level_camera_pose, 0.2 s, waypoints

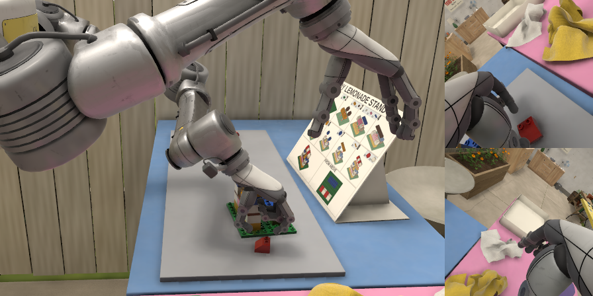R 192 186 616, 0 100 0, 100 0 8, 104, tips 9 -10 133, 25 112 135, 7 113 135, -11 113 131. L 94 485 842, 0 100 0, -99 0 11, 25, tips 15 -22 123, 17 -80 124, 7 -47 80, -11 -43 71. Base. Camera 538, 1 34 94, 100 -2 0
R548546404500600500600500508104t500500500i500500500m500500500r500500500 L524621461500600500401500511025t500500500i500500500m500500500r500500500 B500500500

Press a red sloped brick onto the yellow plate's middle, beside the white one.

L524624461500600499401500511025i500501499 B500499500
